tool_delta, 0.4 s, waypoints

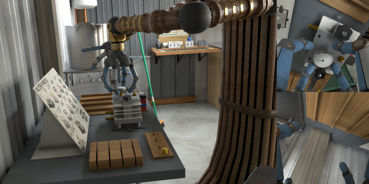R -240 285 1687, -64 77 0, -27 -22 -94, 150, tips 0 -85 179, 146 0 157, 0 85 179, -146 0 157. L -96 320 1290, 0 100 0, 26 0 97, 70, tips 0 44 179, 45 0 179, 0 -45 179, -45 0 179. Base. Camera 484, -1 25 97, 100 4 0

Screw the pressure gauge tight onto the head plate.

R500500500500500500499t500500500i500500500m500500500r499500500 L500500500500500433476t500490500i489500499m500511499r511500499
